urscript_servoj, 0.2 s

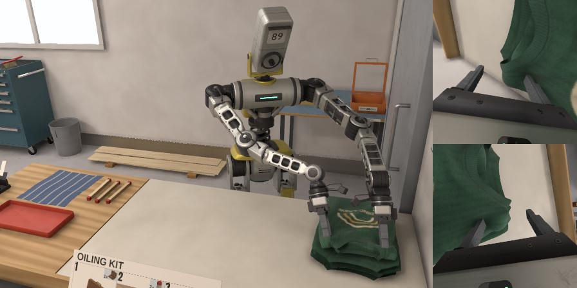R joints 64 -15 -72 36 -155 58 172, 632 83 910, 61 4 -79, 74 -40 54, 88. L joints 72 21 -85 34 -101 41 -101, 712 244 907, 56 -10 -82, -74 40 -55, 88. Torso joints 489. Base. Camera 1659 -383 1729, -91 9 -40, 11 99 -4
servoj([1.1101, -0.2543, -1.2622, 0.6297, -2.6967, 1.0139, 3.0040]) # right
rq_move(50) # right
servoj([1.2546, 0.3621, -1.4830, 0.5871, -1.7642, 0.7091, -1.7570]) # left
rq_move(52) # left
set_torso([0.489])
set_base([0.000, 0.000, 0.0000])

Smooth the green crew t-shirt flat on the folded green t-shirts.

servoj([1.1113, -0.2655, -1.2624, 0.6040, -2.6958, 1.0007, 2.9985]) # right
servoj([1.2475, 0.3511, -1.4777, 0.5643, -1.7559, 0.7022, -1.7740]) # left
rq_move(51) # left
set_base([0.000, 0.000, -0.0002])
